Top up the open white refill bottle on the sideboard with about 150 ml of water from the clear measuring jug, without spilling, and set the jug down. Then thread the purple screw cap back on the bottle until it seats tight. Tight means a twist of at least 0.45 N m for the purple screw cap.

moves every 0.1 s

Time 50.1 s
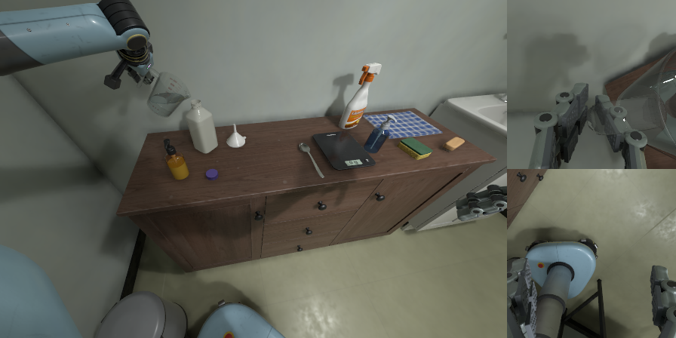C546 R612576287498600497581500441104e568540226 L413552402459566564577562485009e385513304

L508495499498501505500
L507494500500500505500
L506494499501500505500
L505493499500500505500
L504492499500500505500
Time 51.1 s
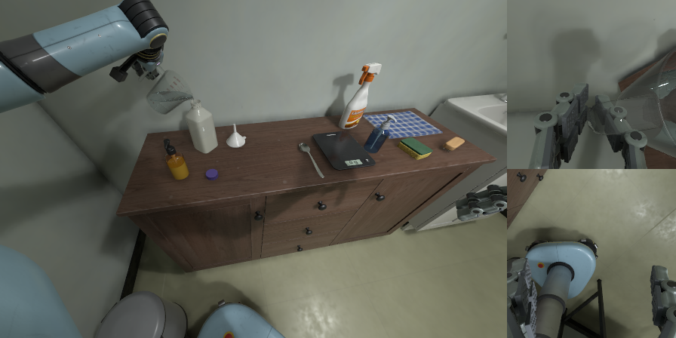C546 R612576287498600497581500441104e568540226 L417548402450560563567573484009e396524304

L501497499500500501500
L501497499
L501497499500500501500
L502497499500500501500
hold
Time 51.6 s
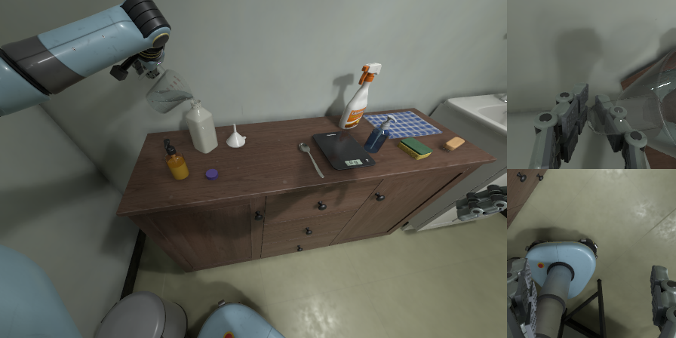C546 R612576287498600497581500441104e568540226 L418547402448559563565574484009e397525305

L501498499501500501500
L501497500
L501497499500500501500
L501497499
L501497499500500501500
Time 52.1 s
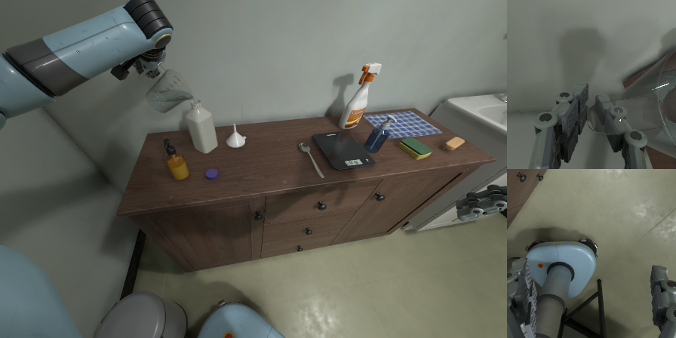C546 R612576287498600497581500441104e568540226 L418546402447557563563576484009e399526304

L502497499
L502497499500500501500
L502498499500500501500
L501498500500500501500
L501497500500500501500
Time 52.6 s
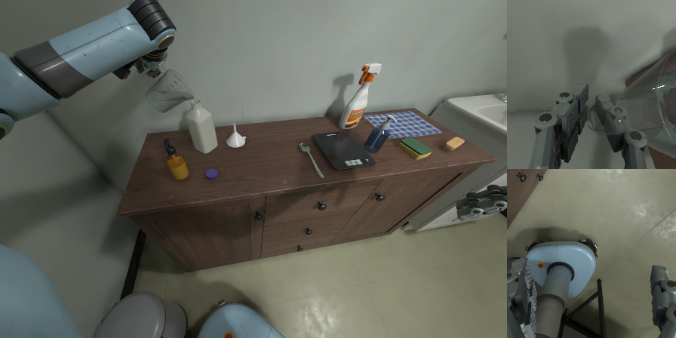C546 R612576287498600497581500441104e568540226 L419546402446556563561577484009e400527304

L501496499500500501500
hold
L501497499500500501500
hold
L502498499500500501500
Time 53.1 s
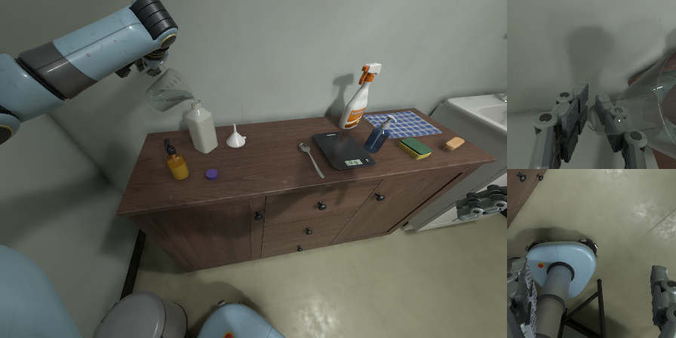C546 R612576287498600497581500441104e568540226 L419545402445555563560579484009e402528305

L502498499500500501500
L502497499500500501500
L501497499500500501500
L501497499501500501500
L501497500501500501500
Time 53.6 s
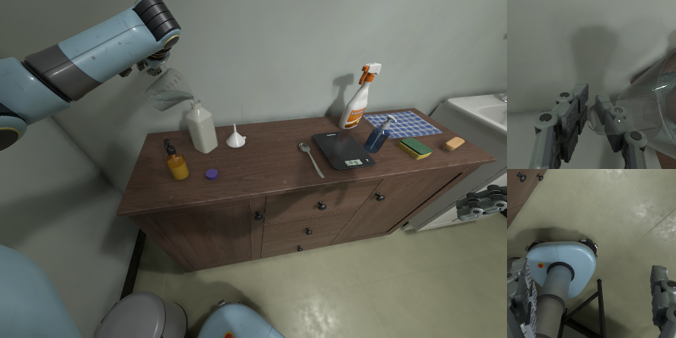C546 R612576287498600497581500441104e568540226 L420544402443553563558580484009e403529305

L502497500500500501500
L502497499500500502500
hold
L502498499500500501500
L501497499500500501500
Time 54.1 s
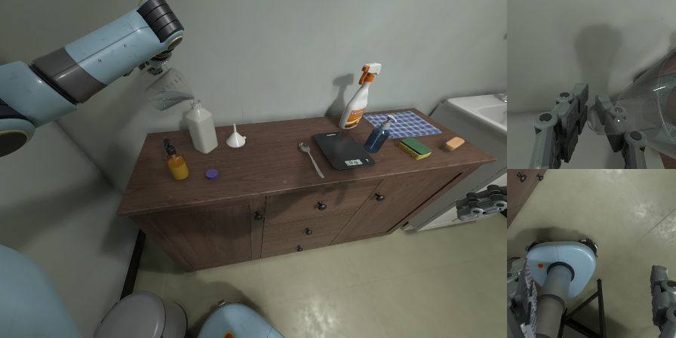C546 R612576287498600497581500441104e568540226 L420544402442551563555582484008e405530304

L501497500500500501500
L502497499500501501500
L502498499500500501500
L502498499500500502500
hold
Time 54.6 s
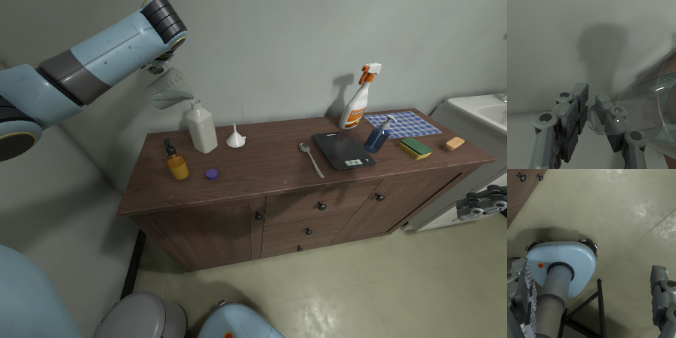C546 R612576287498600497581500441104e568540226 L421543402440550563553583484008e407531304

L502497499500500501500
L501497499500500501500
L501497499500500502500
L501497499
L502497499500500501500
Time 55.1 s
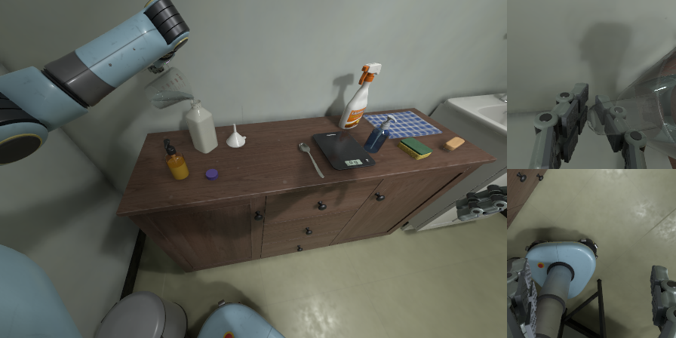C546 R612576287498600497581500441104e568540226 L422542402439548563550585484008e409532304

L502497500500500502500
L502498500
L502498499500500501500
L502497499500500502500
L502497499
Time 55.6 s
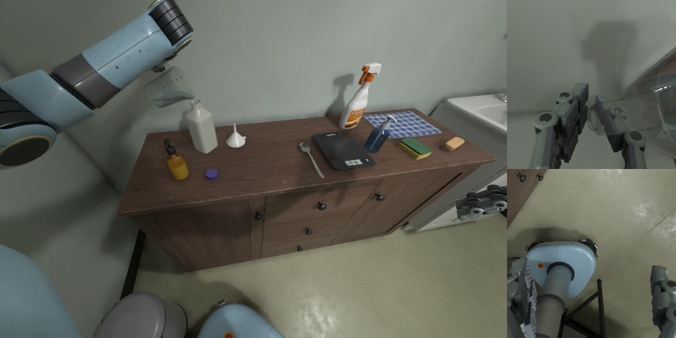C546 R612576287498600497581500441104e568540226 L422541402437546563548586484008e411534304

L502497499500500502500
hold
L501498499
L497501500500500497500
L494505500500500493500
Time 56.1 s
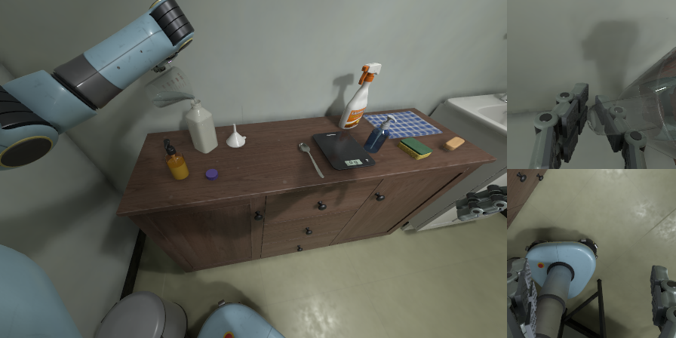C546 R612576287498600497581500441104e568540226 L423541402437546563547587484008e411534304

L489509499501500489500
L488512499500500486500
L487514499500500483500
L488516499500500482500
L488516499500500482500
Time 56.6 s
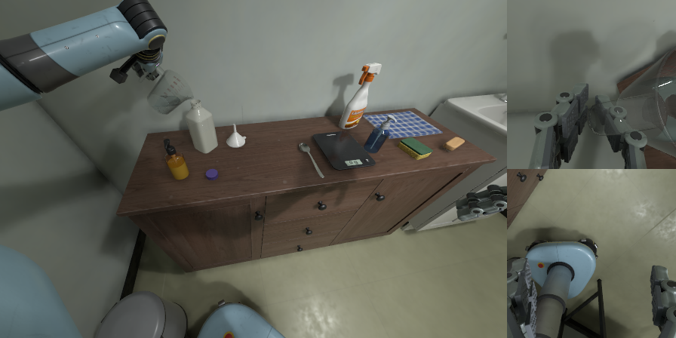C546 R612576287498600497581500441104e568540226 L417548402451560563568572484008e395523304

L487514499499500483500
L488512499499500484500
L490510499500500486500
L494505499500500491500
hold
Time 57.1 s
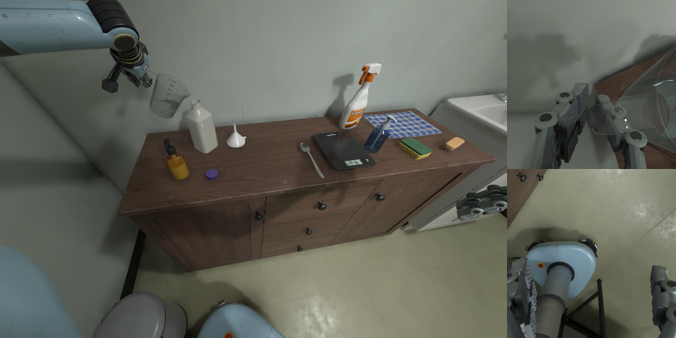C546 R612576287498600497581500441104e568540226 L412555402468570563584553484008e380505304

hold
hold
L500499499
hold
L496495501500500499500
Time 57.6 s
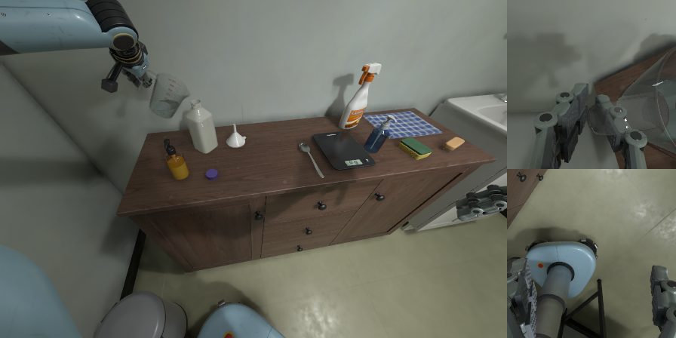C546 R612576287498600497581500441104e568540226 L411555402468571563584552484008e380505304

L490488503
L492477509499501498500
L505466517499503497500
L520461521498505496500
L532464520499506496500
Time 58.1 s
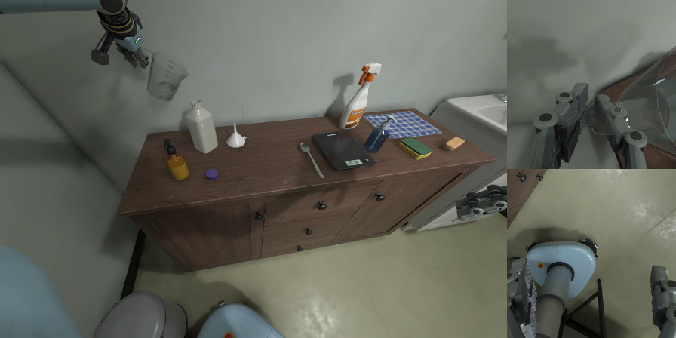C546 R612576287498600497581500441104e568540226 L414541409474574562585548478008e379496309

L540471516499506495500
L546479512499507495500
L551487507498507494500
L554494502498508493500
L554497499498508493500
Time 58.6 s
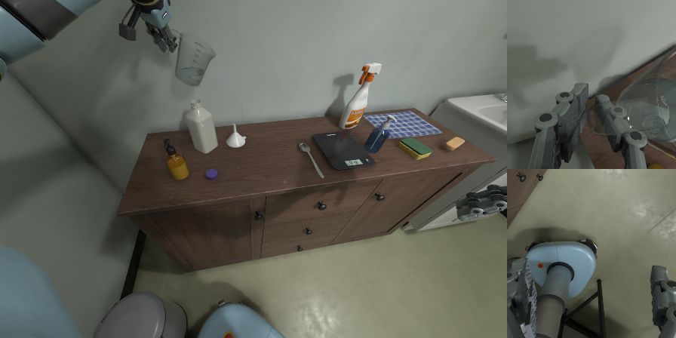C546 R612576287498600497581500441104e568540226 L436533414488578562586540467008e399514316

L553499498498509493500
L554499498497509492500
L554500498497509492500
L554499497497510492500
L554499497497510492500
